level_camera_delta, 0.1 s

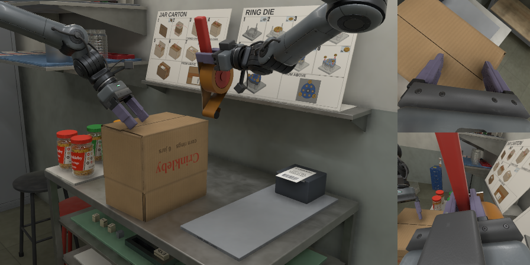R 17 78 1179, -74 0 68, 64 -30 70, 26. L -174 256 1081, 66 74 -15, -23 1 -97, 80. Base. Camera 525, 0 26 97, 100 -1 0

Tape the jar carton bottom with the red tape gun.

R498513548488500510474 L498505498500500501499 B500500500
